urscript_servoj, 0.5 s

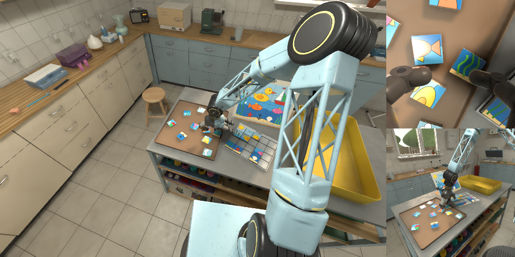R joints 8 40 32 120 112 -26 -20, 658 173 55, 25 -1 -97, 13 -99 4, 49, tips 0 -37 159, 30 125 157, 0 35 161, -30 124 157. Torso joints 578. Base. Camera 16 214 844, 62 8 -78, 14 -99 0
servoj([0.1351, 0.6943, 0.5579, 2.0867, 1.9597, -0.4589, -0.3443])
rq_move(172)
set_thumb([0.000, -0.037, 0.159])
set_index([0.030, 0.125, 0.157])
set_middle([0.000, 0.035, 0.161])
set_ring([-0.030, 0.124, 0.157])
set_torso([0.578])
set_base([0.000, 0.000, 0.0000])

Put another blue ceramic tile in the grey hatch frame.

servoj([0.0997, 0.7812, 0.5811, 1.9945, 1.9397, -0.4852, -0.4228])
set_index([0.030, 0.124, 0.157])
set_base([0.000, 0.000, 0.0002])
